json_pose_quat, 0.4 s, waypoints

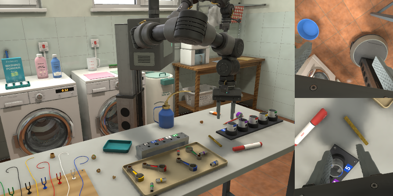R 472 -374 939, 2 -9 -100, -99 -11 0, 44. L 436 481 1188, 0 0 -100, 0 -100 0, 110. Base. Camera 469 -1368 1334, -31 90 -31, 95 32 -3
{"right": {"position": [0.472, -0.374, 0.939], "rotation": [0.030, 0.745, -0.665, 0.037], "gripper": 0.044}, "left": {"position": [0.436, 0.481, 1.188], "rotation": [0.000, -1.000, 0.000, 0.000], "gripper": 0.110}, "base": [0.000, 0.000, 0.000]}

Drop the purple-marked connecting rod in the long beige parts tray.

{"right": {"position": [0.512, -0.293, 0.960], "rotation": [0.034, 0.890, -0.450, 0.070]}}
